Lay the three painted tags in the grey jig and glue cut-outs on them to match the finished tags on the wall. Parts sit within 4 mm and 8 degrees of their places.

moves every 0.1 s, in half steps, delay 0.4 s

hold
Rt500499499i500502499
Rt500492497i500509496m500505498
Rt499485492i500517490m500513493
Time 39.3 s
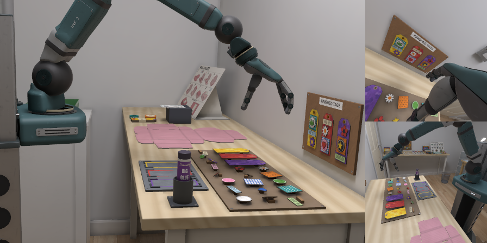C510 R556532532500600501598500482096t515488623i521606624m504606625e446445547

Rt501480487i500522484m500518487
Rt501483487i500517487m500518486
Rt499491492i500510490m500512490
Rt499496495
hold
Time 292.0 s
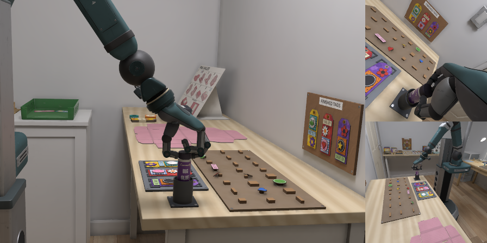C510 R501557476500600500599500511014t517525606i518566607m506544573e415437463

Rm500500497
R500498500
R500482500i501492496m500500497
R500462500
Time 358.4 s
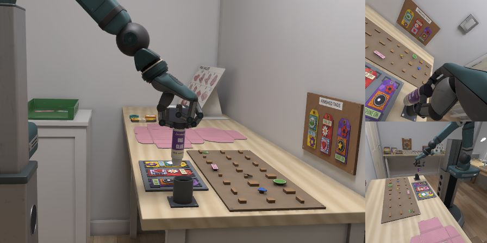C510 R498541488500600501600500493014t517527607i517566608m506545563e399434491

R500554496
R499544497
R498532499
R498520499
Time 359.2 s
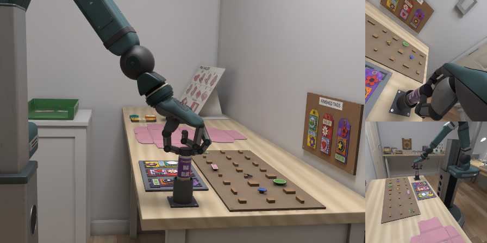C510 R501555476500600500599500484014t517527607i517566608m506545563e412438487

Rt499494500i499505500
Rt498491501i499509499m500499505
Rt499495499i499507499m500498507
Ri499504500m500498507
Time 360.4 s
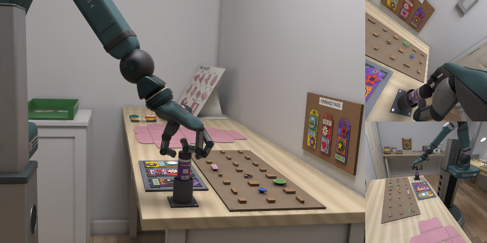C510 R501556476500600500599500484027t516518606i516576608m506543574e413439487

R519472535501490503500t500502500i500498500m500500499
R531492559500486504500t501500500i500501500m500500501
R541512579502482507500i500501500
R545526590502480507500t500499500
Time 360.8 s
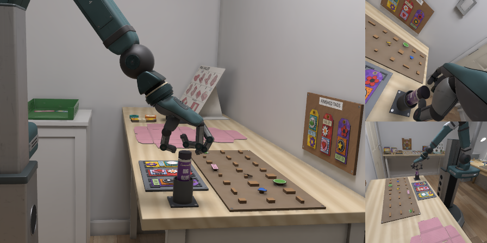C510 R501553476500600500599500484025t516519606i516575608m506543574e410438487

R545540590500480506500
R544550587500482504500
R543558585500484504500
R539560583500484504500
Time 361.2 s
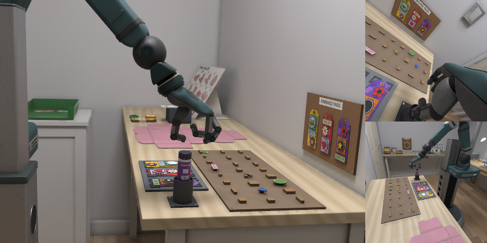C510 R507550488497600500600503494024t517520606i516575607m506543574e413439490

R538556581500486504500
R535552573500488504500
R528542557499490502500
R519528541499492502500
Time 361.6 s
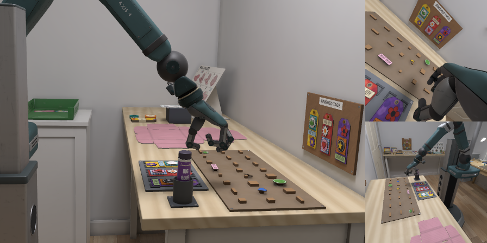C510 R516560506492600499599508508025t516519606i516575607m506543575e427446495

R509514522
hold
hold
hold
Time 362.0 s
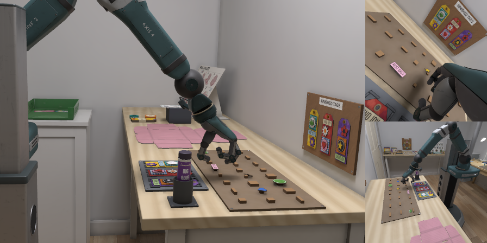C510 R524571521488599498598512517025t516519606i516575607m506543575e439455502

B503500500
B511500500
B523500500
B535500500
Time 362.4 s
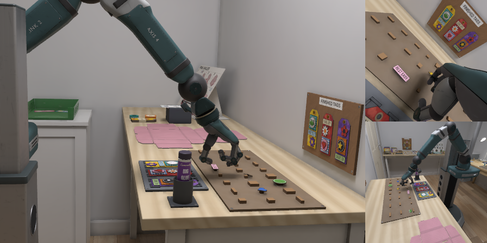C510 R525573523488599498597513519025t516519606i516575607m506543575e440457503

B544500501
B552500501
B559500501
B563500501
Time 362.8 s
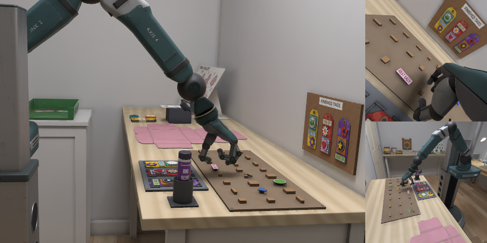C510 R524573528488599498597512519025t516519606i516575607m506543575e440457508

B564500501
B564500500
B561500500
B555500500
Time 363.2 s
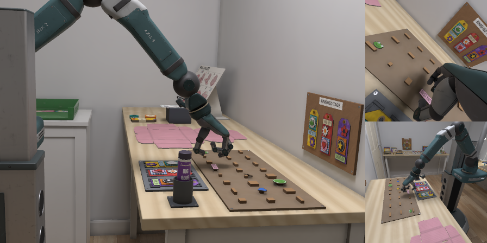C510 R521573550488599498597512519025t516519606i516575607m506543575e436457530

B548500501
B538500501
B527500500
B516500500
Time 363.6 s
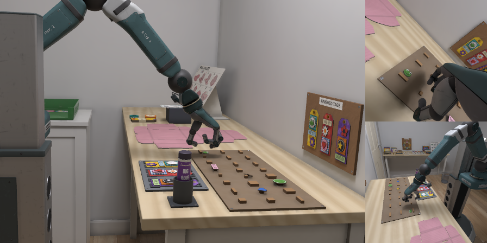C510 R516573578488599497597512519025t516519606i516575607m506543575e432457557

hold
hold
hold
hold
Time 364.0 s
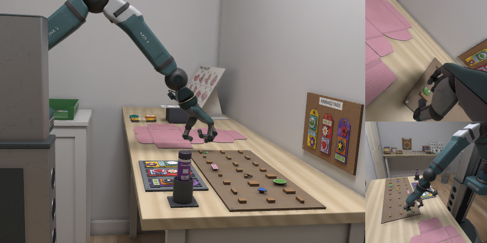C510 R513573595488599497597512519025t516519606i516575607m506543575e429457575

hold
hold
R500500477500504500500
R502500456501508498500
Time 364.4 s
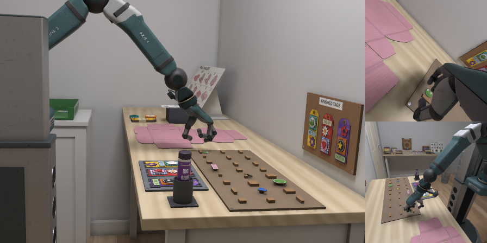C510 R513573596488599498597512519025t516519606i516575607m506543575e429457576

R503498448501510498500
R501498451501510498500
R501498470
R500500487
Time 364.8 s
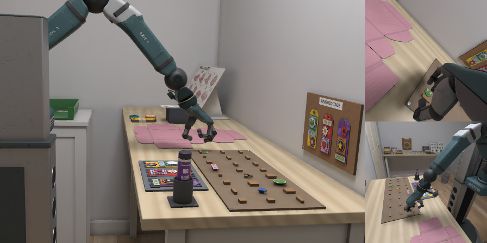C510 R513573595488599498598512518025t516519606i516575607m506543575e429457575

hold
hold
R499502525500496500500
R497506548499490502500
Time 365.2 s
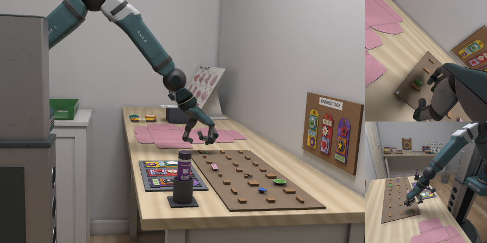C510 R514573586489599499599511512025t516519606i516575607m506543575e428456571

R497522548499490502500
R500534534500494500500
R499532519
R499520508
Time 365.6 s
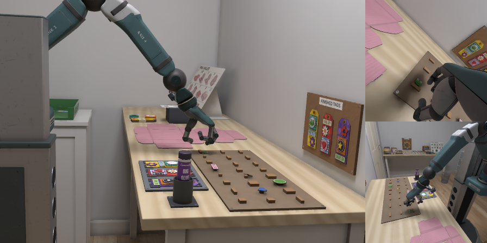C510 R514573587489599499599511513025t516519606i516575607m506543575e428456572

R499512502500500500500
R500508500
R502504490500502500500
R501502479500504500500
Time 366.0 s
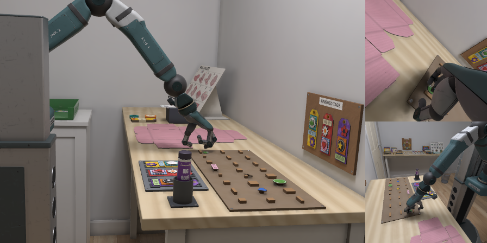C510 R513579595488599498598512518025t516519606i516575607m506543575e431460576

R502500473500506500500
R502500471500506500500
R502500473500506500500
R501500475
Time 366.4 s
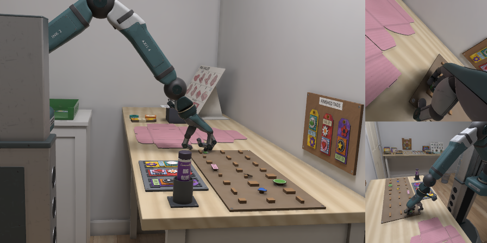C510 R513581594488599498598512518025t516519606i516575607m506543575e432461576

R502496484500502500500
R503490493t501505500i501495500
R503482497
R508474495500500496500i500495500
